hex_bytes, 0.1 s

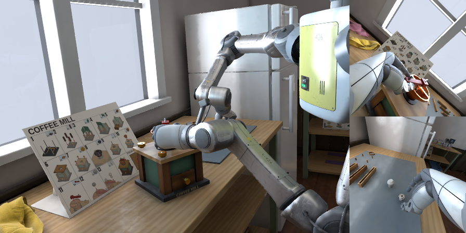R 173 395 1341, -25 93 26, 67 -3 74, 22, tips 14 24 134, 16 78 135, 7 47 80, -11 43 72. L -46 259 923, -6 24 97, 100 0 7, 9, tips 16 -33 135, 17 -68 136, 7 -47 80, -11 -43 71. Base. Camera 473, -2 23 97, 100 8 0

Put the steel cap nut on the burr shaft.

80D8458607CE8DC881C85800800800800800800800800800800800800800800800800800800EB8800800800800800800800800800800800800800800800
